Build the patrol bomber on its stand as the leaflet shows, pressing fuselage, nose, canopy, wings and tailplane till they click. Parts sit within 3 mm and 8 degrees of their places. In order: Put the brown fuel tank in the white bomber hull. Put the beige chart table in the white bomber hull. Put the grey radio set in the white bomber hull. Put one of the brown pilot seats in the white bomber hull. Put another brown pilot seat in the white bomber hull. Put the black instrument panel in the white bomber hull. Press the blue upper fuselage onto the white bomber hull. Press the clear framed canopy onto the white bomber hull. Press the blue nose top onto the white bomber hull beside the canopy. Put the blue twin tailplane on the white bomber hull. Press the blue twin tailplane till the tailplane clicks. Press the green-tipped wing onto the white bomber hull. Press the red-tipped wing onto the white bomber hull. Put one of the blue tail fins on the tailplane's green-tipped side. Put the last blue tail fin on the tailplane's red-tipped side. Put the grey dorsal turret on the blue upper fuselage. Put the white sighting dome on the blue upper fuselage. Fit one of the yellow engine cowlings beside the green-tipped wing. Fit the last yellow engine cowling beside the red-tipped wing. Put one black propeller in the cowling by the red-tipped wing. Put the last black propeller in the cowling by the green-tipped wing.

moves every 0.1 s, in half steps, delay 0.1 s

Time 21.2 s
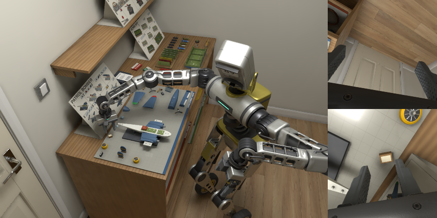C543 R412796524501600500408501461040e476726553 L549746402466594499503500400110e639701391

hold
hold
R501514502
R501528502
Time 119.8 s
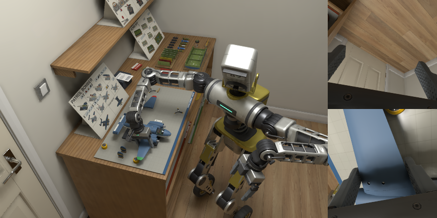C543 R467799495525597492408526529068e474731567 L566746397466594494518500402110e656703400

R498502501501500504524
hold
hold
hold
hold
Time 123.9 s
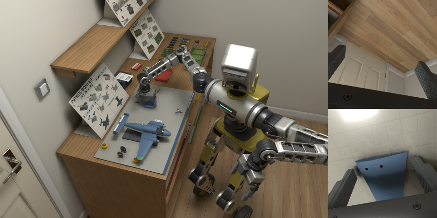C543 R466807590510599497405511530086e524726615 L566746397466594494518500402110e656702400

hold
hold
R500500500498500501460
R500500500498500501460
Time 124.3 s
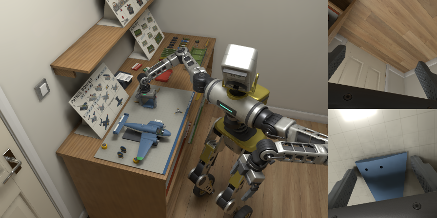C543 R466807590510599497405510530086e524727615 L566746397466594494518500402110e656702400

R500500500500500500460
R500500500500500500490
R501498497500500500490
R503486492499500498490
R505472481
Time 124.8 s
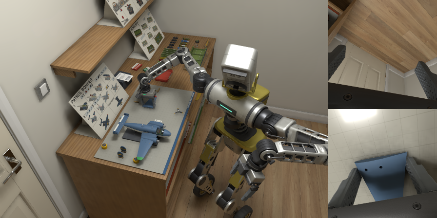C543 R466807590509600497405510530071e525727615 L566746397466594494518500402110e656702400

R515464456500500500500
R525462430
R531464413e495500498
R533466403e483506496
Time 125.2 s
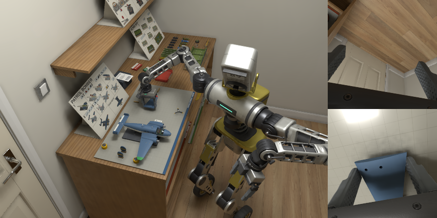C543 R470800581510599497405510530071e525725616 L566746397466594494518500402110e656702400

R534468399e471504492
R535468401e458502486
R532472406e452502482
R528478416e452504480
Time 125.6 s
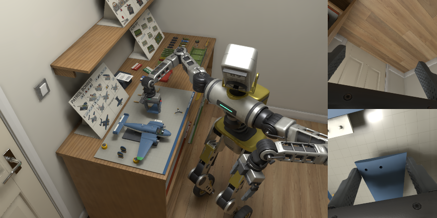C543 R477793559510599497405510530071e519726614 L566746397466594494518500402110e656702400

R521488438
R515500460
R507508480
R502510495
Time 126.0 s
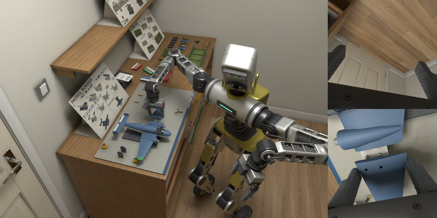C543 R482790545510599497405510530071e511726610 L566746397466594494518500402110e656702400

R500508500
hold
hold
hold
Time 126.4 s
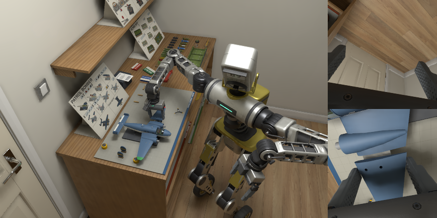C543 R482792545510599497405511530071e510726610 L566746397466594494518500402110e656702400

R499506498
R498510494501500502500
R499510496
R499508498
R500508500
